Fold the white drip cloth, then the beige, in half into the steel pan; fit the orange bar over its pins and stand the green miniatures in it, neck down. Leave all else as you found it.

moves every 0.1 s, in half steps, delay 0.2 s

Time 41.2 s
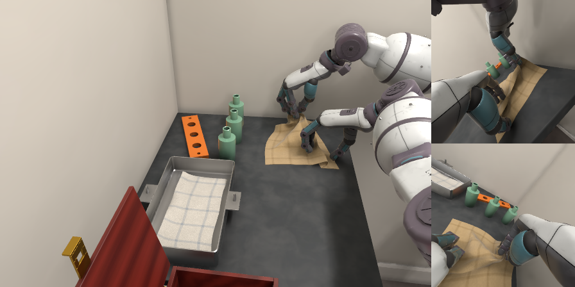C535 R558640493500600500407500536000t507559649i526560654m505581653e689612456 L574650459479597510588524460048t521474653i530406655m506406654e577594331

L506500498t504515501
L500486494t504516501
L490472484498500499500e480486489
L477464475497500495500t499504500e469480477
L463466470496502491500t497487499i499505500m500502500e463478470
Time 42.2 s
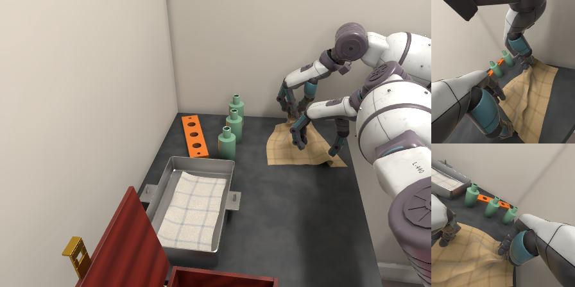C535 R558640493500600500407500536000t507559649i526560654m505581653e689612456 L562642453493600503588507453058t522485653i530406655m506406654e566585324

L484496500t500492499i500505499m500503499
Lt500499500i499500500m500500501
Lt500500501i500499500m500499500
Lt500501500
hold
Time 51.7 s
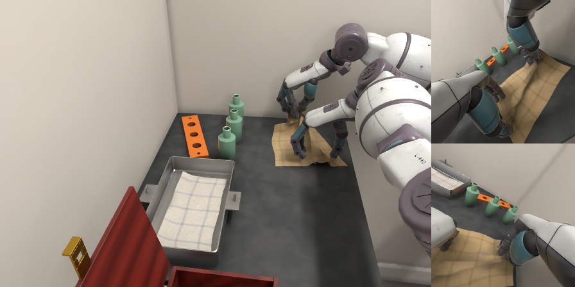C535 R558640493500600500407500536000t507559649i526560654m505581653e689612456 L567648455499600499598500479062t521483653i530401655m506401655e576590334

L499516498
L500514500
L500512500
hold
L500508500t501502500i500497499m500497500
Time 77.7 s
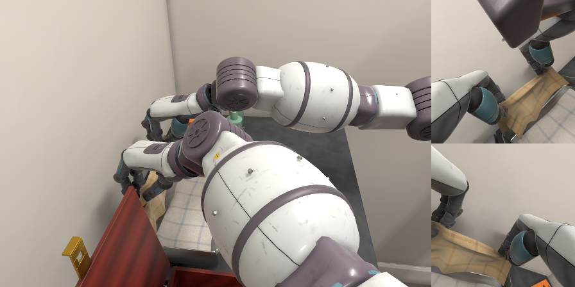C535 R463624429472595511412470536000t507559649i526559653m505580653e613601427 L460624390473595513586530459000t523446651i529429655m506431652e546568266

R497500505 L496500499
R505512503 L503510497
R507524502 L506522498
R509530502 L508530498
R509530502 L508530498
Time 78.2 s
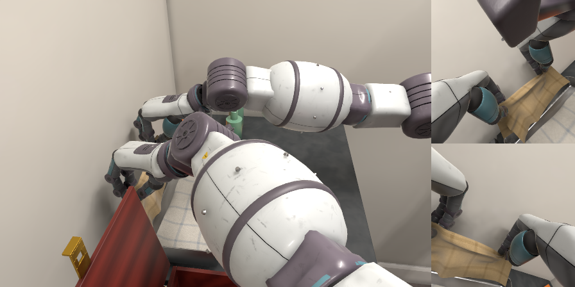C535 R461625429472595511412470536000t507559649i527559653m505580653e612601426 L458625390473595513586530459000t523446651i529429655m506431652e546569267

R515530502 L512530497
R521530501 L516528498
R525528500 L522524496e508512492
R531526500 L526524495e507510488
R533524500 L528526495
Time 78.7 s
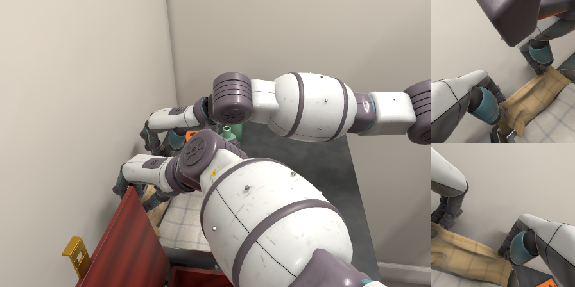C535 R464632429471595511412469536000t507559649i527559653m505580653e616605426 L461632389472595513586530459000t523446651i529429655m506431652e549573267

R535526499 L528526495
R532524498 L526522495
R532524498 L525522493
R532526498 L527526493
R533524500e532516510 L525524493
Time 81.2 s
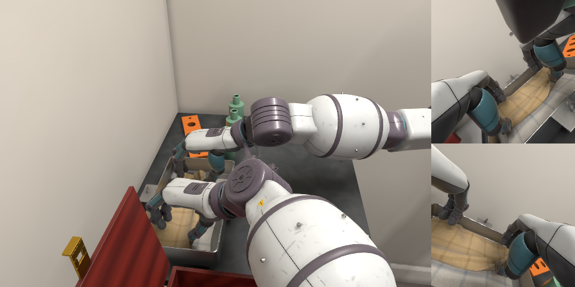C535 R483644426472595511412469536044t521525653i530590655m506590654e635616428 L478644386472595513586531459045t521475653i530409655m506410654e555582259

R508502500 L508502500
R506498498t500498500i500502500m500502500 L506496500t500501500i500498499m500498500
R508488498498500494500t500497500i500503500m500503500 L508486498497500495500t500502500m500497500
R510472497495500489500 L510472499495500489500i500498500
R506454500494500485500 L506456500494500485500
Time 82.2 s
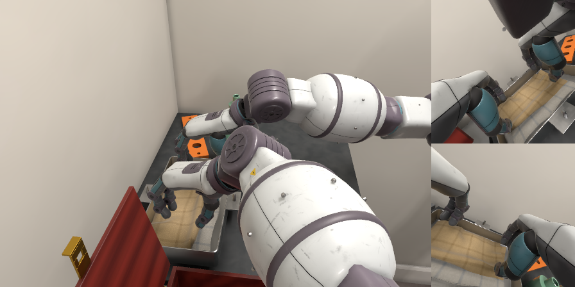C535 R487633426487599505408486537050t521523653i530593655m506593654e627609432 L482632386487599506590514458049t521477653i530407655m506407654e548571261

R500490500498500494500 L500488500
L500494500
hold
hold
hold
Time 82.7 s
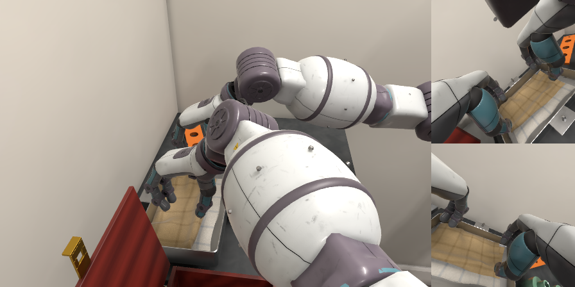C535 R487629426494600502408494538050t521523653i530593655m506593654e624607432 L482629386494600503590507457049t521477653i530407655m506407654e547568262

hold
hold
R498498501 L498498501
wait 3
R493478512t500498500i500501500m500501500
R484456527499500498500t500495500i500505500m500505500e476470519
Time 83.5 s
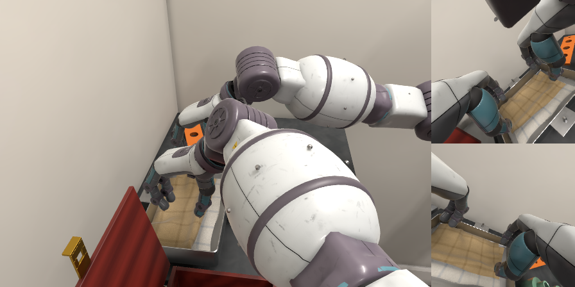C535 R486629426494600502408494538050t521523653i530593655m506593654e623607432 L481628386494600503590507457049t521477653i530407655m506407654e547568263

R477442554498498494500t500492500i500508500m500508500
R476450575496494491500t500490500i500510500m500510500 L501502502
R481464592496486493500 L503506520499498498500
R488480603497478497500 L504506540499494496500
R495498607499472498500 L510508560498490494500
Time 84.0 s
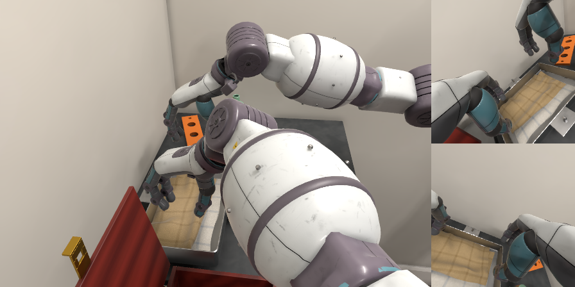C535 R482618438498600501406498535069t521513653i530603655m506603654e616596439 L482628386494600503590507458049t521477653i530407655m506407654e547568264

R498504610500470500500 L510508568496490493500e494500578
R499508608499468502500 L509508572496490493500e495496584
R499510606499466502500 L508508570497488495500e500498585
R498512604501466502500 L510512570498488494500e506502585
R498516604501468502500 L510510570498488494500e508500587
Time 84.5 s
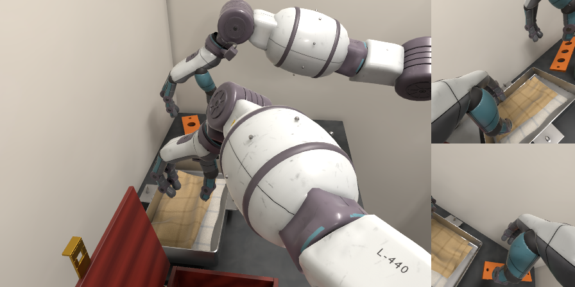C535 R481617465500600500400500509073t521511653i530605655m506605654e616585451 L484630402500600501594500465049t521477653i530407655m506407654e546569284

R497536592501472502500 L508508568498490492500e510496586
R495562574501478502500 L509510566497490495500e514496583
R493578543500486500500 L507508550497492497500
R492576517 L504504532499494498500
R496558501 L499500513
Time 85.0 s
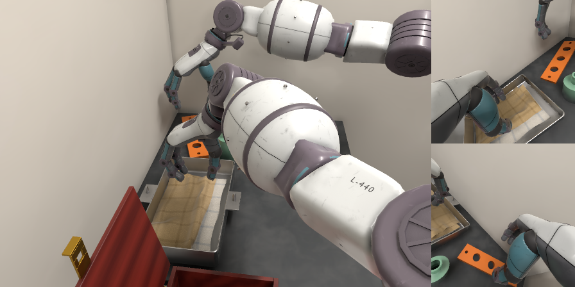C535 R480628489499600499401499483073t521511653i530605655m506605654e608573452 L487633420506600498597494475049t521477653i530407655m506407654e549568305

R497534495 L501500504
R499514498
R500506500
hold
hold
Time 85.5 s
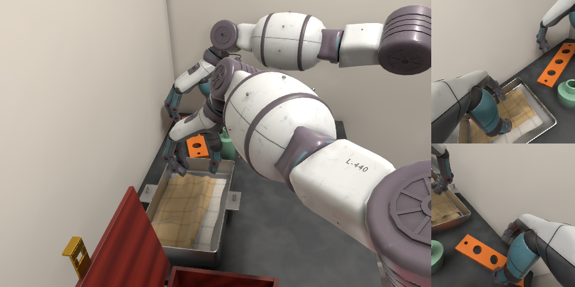C535 R479638489499600500402499482073t521511653i530605655m506605654e605572449 L487633423507600499597493477049t521477653i530407655m506407654e550568308

Li500499500
Lt519494501i501487500m500494502
Lt551468492i503461495m500474504
Lt563442473i505439482m500434493
L500500500t543424453i506436469m500428482
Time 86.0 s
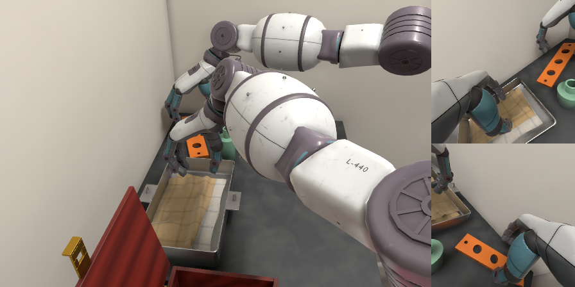C535 R479638489499600500402499482073t521511653i530605655m506605654e605572449 L487634423507600499597493477053t534473654i530398655m506402656e550568308

Lt500424445i504462477m501445475
Lt482451464i502485488m501476484
Lt487482487i501494493m500487489
Lt494499502i501501500m500503503
Lt495510513i503512510m500561524
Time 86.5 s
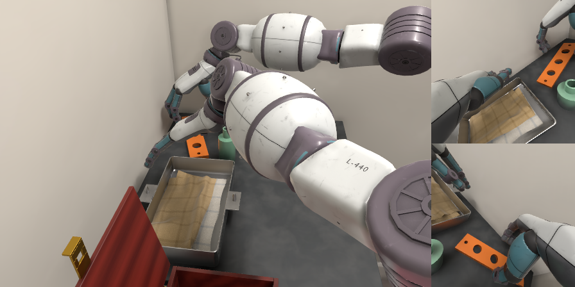C535 R479639489499600500402499482073t521511653i530605655m506605654e605572449 L487634423507600499597493477033t581377594i537329626m506320636e550568308

Lt486518519i503529522m501620499
Lt476524519i503526518m501614446
Lt476518510i500523513m501563430
Lt485511505i500510505
Lt494503500i500506503
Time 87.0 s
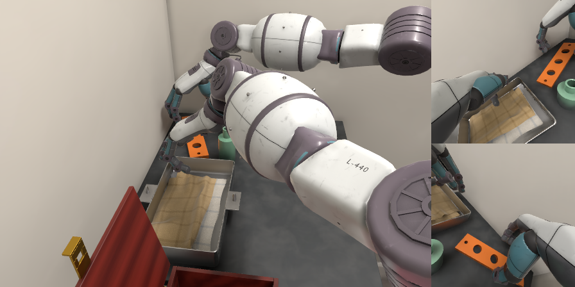C535 R479639489499600500402499482073t521511653i530605655m506605654e605572449 L487634423507600499597493477000t561392613i540352644m507437629e550569307

Lt498503501m500500492
L500504500i500502501m500499494
L499522502
L495542505t499501500
L495554505
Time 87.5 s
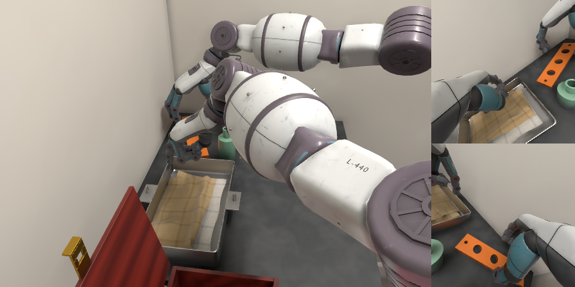C535 R479638489499600500402499482073t521511653i530605655m506605654e605572449 L487634423507600499597493477000t545403617i540364649m508450582e550569307

L495554505
L497552503e512512515
L497546503e510510516
L498534501
L501528498
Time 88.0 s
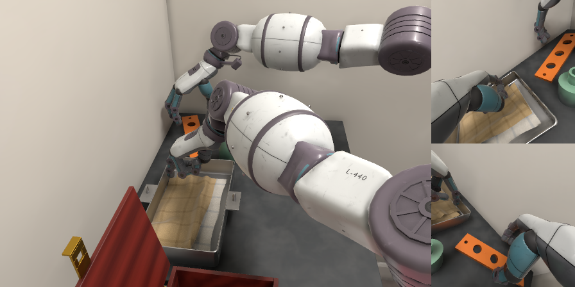C535 R479639489499600500402499482073t521511653i530605655m506605654e605572449 L486647424508600498597492477000t544404617i540364650m508450581e553573312

L500516500
hold
L502502508
L502502516
L504502522
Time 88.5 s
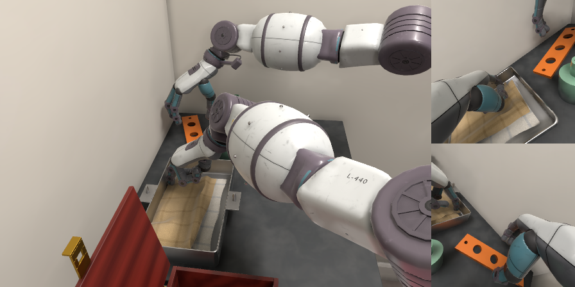C535 R479638489499600500402499482073t521511653i530605655m506605654e605572449 L486652424507600499597493477000t544404617i540364650m508450581e555575314

L504502522
L503502520
L503502518
hold
L501502504
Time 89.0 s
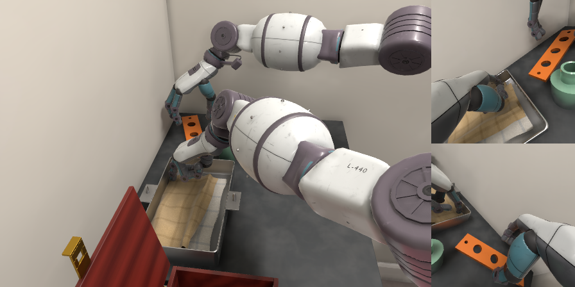C535 R480639489499600500402499482073t521511653i530605655m506605654e605572449 L487652429507600499597493477000t544404617i540364649m508450581e557574320

hold
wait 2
L500482500
L501462498
L504440491e477476475
L511434480
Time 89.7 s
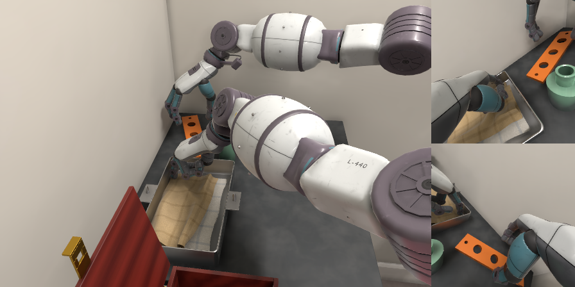C535 R479639489499600500402499482073t521511653i530605655m506605654e605572449 L487650430507600499597493477000t544404617i540364650m508450581e556573319

L519426464
L526426448
L525434438
L523448440e477486428
L519468456497500497500
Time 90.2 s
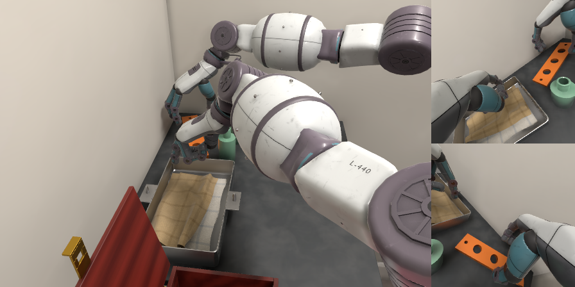C535 R479639489499600500402499482073t521511653i530605655m506605654e605572449 L491632421506600499597494477000t544404617i540364650m508450581e549569302

L512482474
L506492490
hold
hold
hold
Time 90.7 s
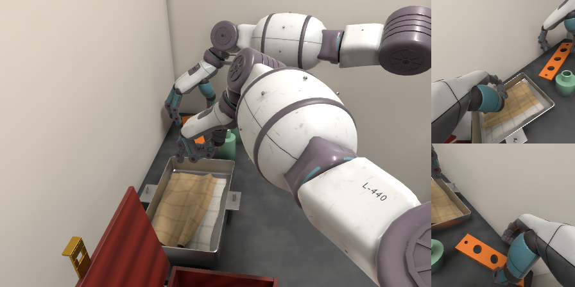C535 R479638489499600500402499482073t521511653i530605655m506605654e605572449 L495626413506600499597493477000t544404617i540364650m508450581e547568294

hold
Lt500508510i498501501m500501505
L500500500t496531528i495503502m500498530
Lt488575538i492503503m499468563
Lt483583526i492507503m498428564
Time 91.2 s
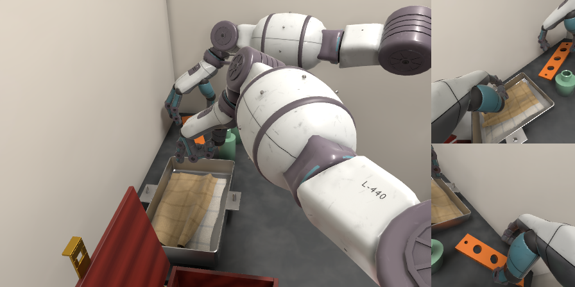C535 R479638489499600500402499482073t521511653i530605655m506605654e605572449 L495625413507600498597493477000t544409624i539364650m508451585e547568294

Lt484568507i495506503
Lt489535497i498502501
Lt493521495m500480499
Lt497512497
Lm500492499
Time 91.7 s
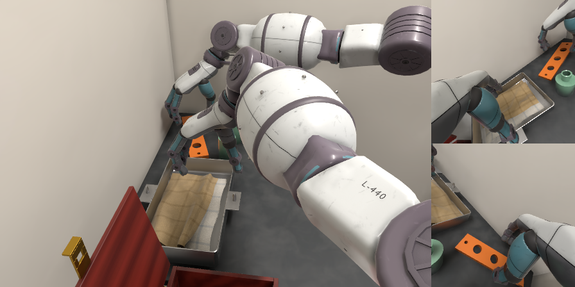C535 R479638489499600500402499482073t521511653i530605655m506605654e605572449 L495625413507600498597493477112t523506654i530370653m506378655e547568294

hold
L498500499t500495501i500502501m500503500
L493506487501500502500t500491501i500505501m500507500
L487512473t499489501i500508501m500509500
L482516463501500502500t499490500i500509500m500510500
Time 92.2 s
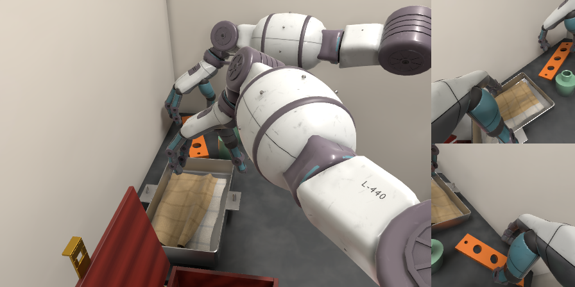C535 R479638489499600500402499482073t521511653i530605655m506605654e605572449 L494625413507600498597493477118t522510653i530371654m506372654e547568294

L479516460501500504500t500490500i500510500m500510500
L479518460t500490500i500510500m500511500
L479520460501500502500t500489500i500510500m500511500
L477518461501500504500t500489500i500510500m500511500e498502461
L479518460t500489500i500510500m500510500e498500461
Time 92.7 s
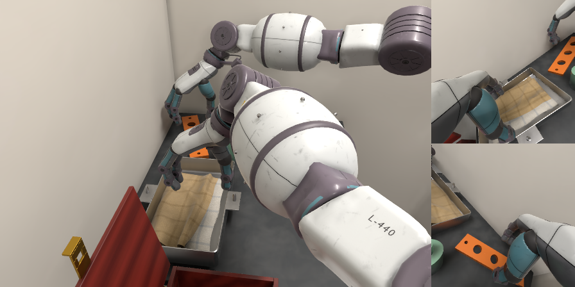C535 R479638489499600500402499482073t521511653i530605655m506605654e605572449 L489630402504600499597496477081t521491653i530389655m506391654e547570285

L479518458501500504500t500491500i500510500m500510500e502504462
L479518458t500491500i500511500m500511500e505506464
L479518458501500502500t500492500i500511500m500511500e503504464
L482518461501500502500t500498500i500505500m500504500e504506468
L484514469501500502500t500498500i500505500m500503500e503506472
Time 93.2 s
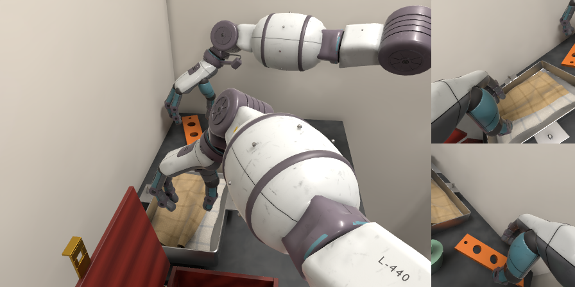C535 R479638489499600500402499482073t521511653i530605655m506605654e605572449 L483634393501600499597499477052t521478653i530405655m506407654e547571277

L487508481t500502500i500501500m500499500e503502481
L493506489501500502500t500495499i500504499m500502500e501500489
L499502496t500499500i500502500m500501500e503500495
Lt500498500m499500500
Lt501491498i500506499m500503499
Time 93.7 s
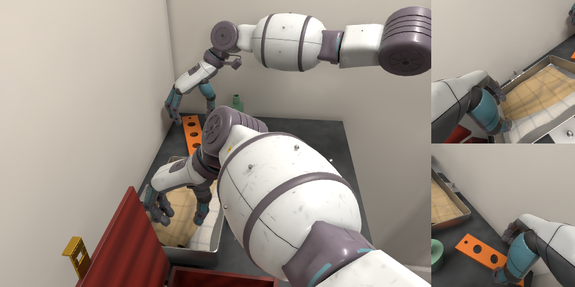C535 R479638489499600500402499482073t521511653i530605655m506605654e605573449 L480637387500600500597500477042t521474653i530412654m506411654e547572271

L500502500t500499500i500499500m500501500
Li500498500
L502508499501500502500
L505526497501500504500
L507544494502500506500
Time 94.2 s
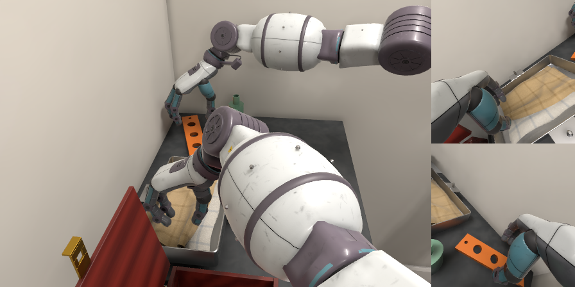C535 R479639489499600500402499482073t521511653i530605655m506605654e605572449 L480637387500600500597500477039t522472653i530412654m506412654e548572271

L507550494502500506500
L505546497502500506500
L504536499e507512502
L502524499e503504503
L500510500e501502502
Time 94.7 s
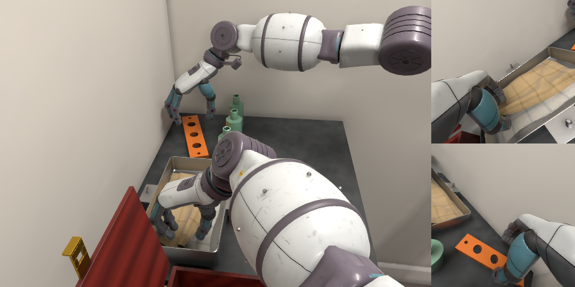C535 R479639489499600500402499482073t521511653i530605655m506605654e605572449 L482649386495600501597505477040t521472653i530412654m506412654e551578270

L500504500
hold
Lt500497500i500502500m500503500
Lt500495500i500504500m500504500
Lm500504500
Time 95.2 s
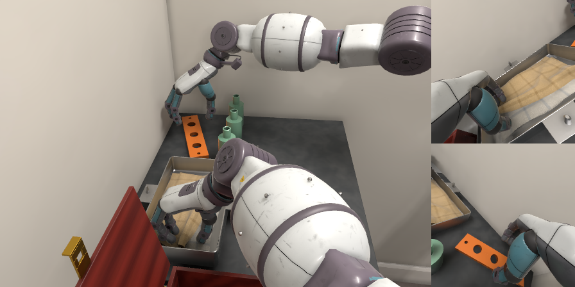C535 R479638489499600500402499482073t521511653i530605655m506605654e605572449 L481650386495600501597505477040t521472653i530412654m506412654e551578270

Lt500496500i500504500m500504500
Lt500496500i500504500m500504500
Lt500496500i500504500m500504500
Lt500496500i500504500m500504500
Lt500496500i500504500m500504500
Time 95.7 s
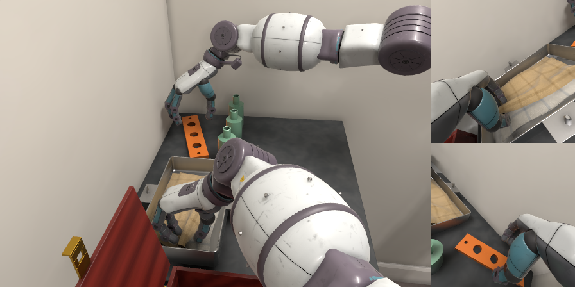C535 R479638489499600500402499482073t521511653i530605655m506605654e605572449 L481650386495600501597505477027t522465653i530418654m506419654e551578270

Lt500496500i500504500m500504500
Lt500496500i500504500m500504500
Lt499496500i500504500m500504500
Lt499496500i500504500m500504500
Lt500496500i500505500m500505500
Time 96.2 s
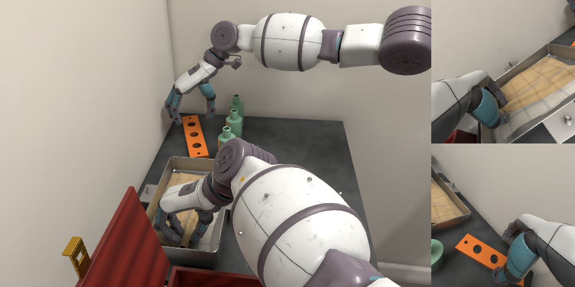C535 R479638489499600500402499482073t521511653i530605655m506605654e605572449 L481650386495600501597505477013t522459653i530425654m506426654e551578270

Lt500495500i500505500m500505500
Lt500494500i500506500m500505500
Lt500493499i500507499m500505500
Lt500497499i500503499m500505500
Lm500505500
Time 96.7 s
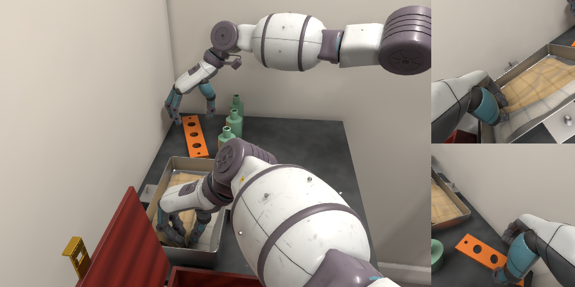C535 R479638489499600500402499482073t521511653i530605655m506605654e605572449 L481650386495600501597505477002t521454654i530431655m506433655e551578270

Lm500505500
Lt500493498i500505499m500501499
Lt501487497i499508498m500501498
Lt501484495i499510497m500502498
hold
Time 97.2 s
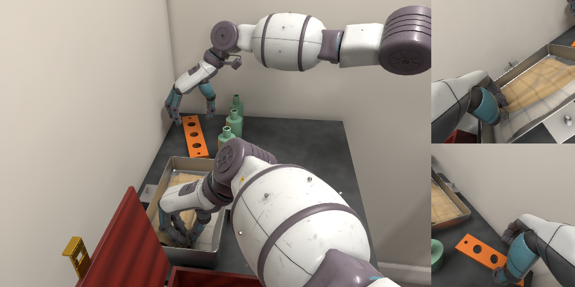C535 R479638489499600500402499482073t521511653i530605655m506605654e605572449 L481650386495600501597505477000t522453653i530433654m506437655e551578270

Lt501486495i500510496m501504498
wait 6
L504500499
L506502498
L504504499
L502504499i499509497m500504498
Lt501494497i499502498m500498499
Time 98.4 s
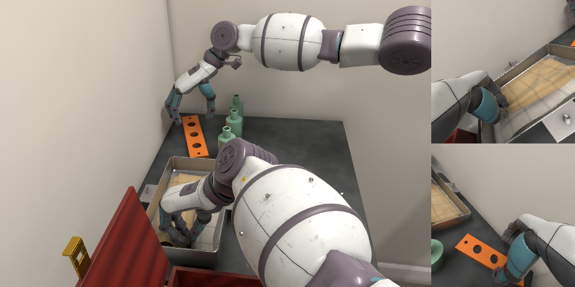C535 R479638489499600500402499482073t521511653i530605655m506605654e605572449 L482650386495600501597505477000t522451653i530433655m506436654e551579270

Lt500508500i500490500m499486501
Lt500518500i500483500m500480500
Lt500520501i500482501m500481501
L501500502t500512500i500490500m500490500
Lt500504500
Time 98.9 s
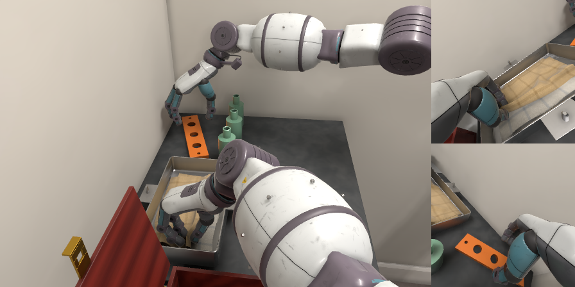C535 R479639489499600500402499482073t521511653i530605655m506605654e605572449 L482651386495600501597505477014t522458653i530424654m506424654e551579270

hold
hold
hold
L500484500
L500466500
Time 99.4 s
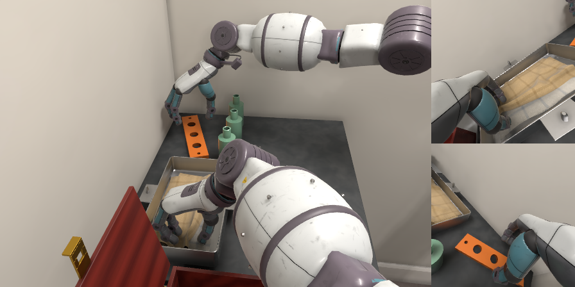C535 R479638489499600500402499482073t521511653i530605655m506605654e605572449 L482651386495600501597505477036t522470653i530414654m506414654e551579270

L500448500
L503444497499500498500t500502500i500498500m500498500
L509436494499502496500t500505500i500495500m500495500e483468484
L511428489498504494500m500496500e482460480
L513426488498504492500e484462479
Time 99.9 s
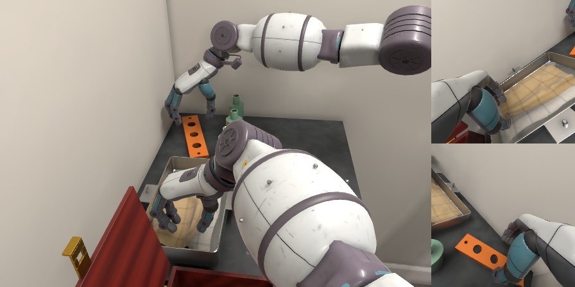C535 R479638489499600500402499482073t521511653i530605655m506605654e605572449 L483638385496600501597505476040t522472653i530412654m506412654e549574267

L514436490498504492500
L510456491
L505474497499502496500
L502488499
L500496500
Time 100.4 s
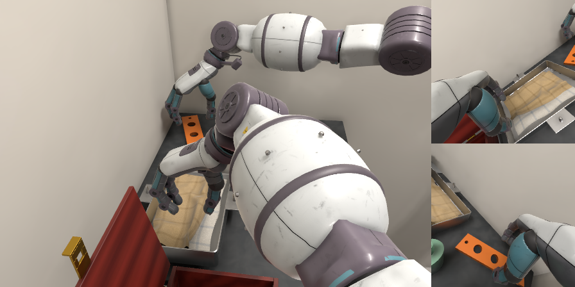C535 R480638489499600500402499482073t521511653i530605655m506605654e605572449 L486624382500600500596500474045t521475653i530409654m506409654e546567263

hold
hold
L492512502501500502500t500498500i500501500m500501500
L483526507501498504500t500494500i500504500m500505500
L477536508502498506500t500495500
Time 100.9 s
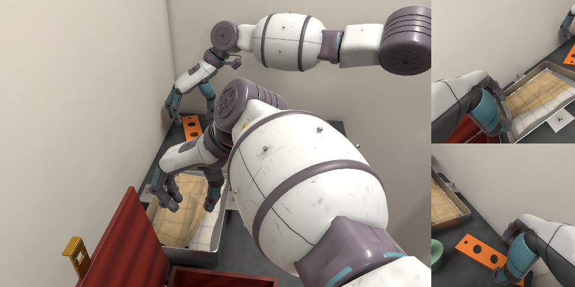C535 R479638489499600500402499482073t521511653i530605655m506605654e605572449 L486624383500600500596500473045t522475653i530409654m506409654e546567263

L473534509502498508500t500496500i500504500m500505500
L475534507502498508500t500497500i500504500m500505500
L477534506502496506500i500504500m500505500e502508516
L479534506502496506500t500497500i500504500m500505500
L479532508502498506500t500497500i500504500m500505500
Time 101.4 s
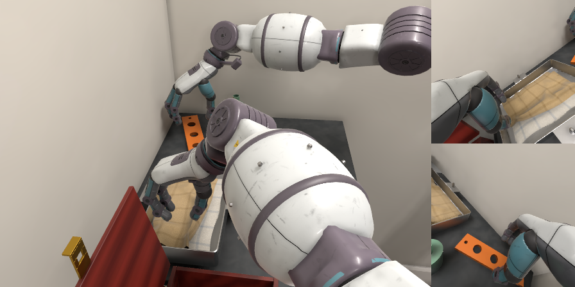C535 R479639489499600500402499482073t521511653i530605655m506605654e605572449 L480632385495600501597505475032t522468653i530415654m506417654e548571267

L483536505t500497500i500504500m500505500
L486534504501500504500t499497500i500504500m500505500
L495532503t499496500i500504500m500505500
L500534500t500496500i500504500m500505500
L506530500t500496500i500504500m500505500
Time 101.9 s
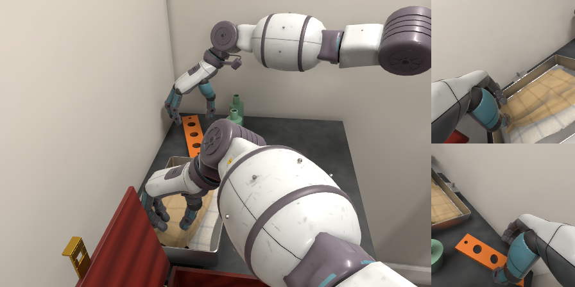C535 R479638489499600500402499482073t521511653i530605655m506605654e605572449 L475641386492600502597508477021t521464653i530421654m506425654e549574271

L512524497t500496500i500504500m500505500
L518516497t500496500i500504500m500505500e504506493
L524512496t500496500i500505500m500505500e503504489
L526508495t500496500i500505500m500505500e503504489
L526508495t500496500i500505500m500505500
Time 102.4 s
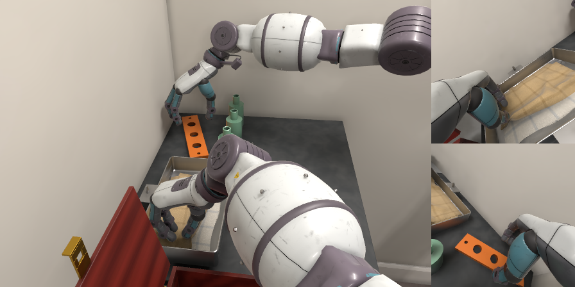C535 R479638489499600500402499482073t521511653i530605655m506605654e605572449 L479647386491600502597509476006t522457653i530429655m506434655e551577270

L524506496t500496500i500505500m500504500
L520506499t500496500i500505500
L512504499t500496500i500505500
L504496499t500496500i500505499m500501500
L499478498t500495500
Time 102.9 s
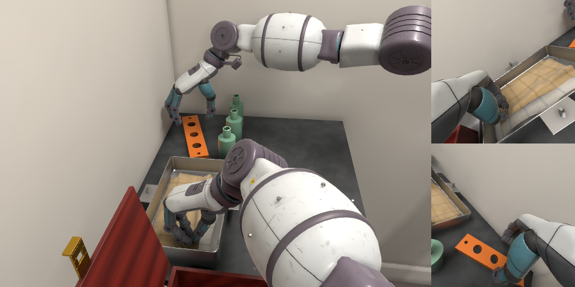C535 R479638489499600500402499482073t521511653i530605655m506605654e605572449 L484649385491600502597509477000t522452653i530435655m506439655e552579268

L500456500t500498500i500498500m500495500
L506436498499500498500t500502500i500494500m500491500e485470490
L511424495498502494500t500506499i500492499m500489499e482462486
L516418492497504490500t500509500i500488501m500489500e481460482
L520420489497504488500t500511500i500489500m500489500e483460484
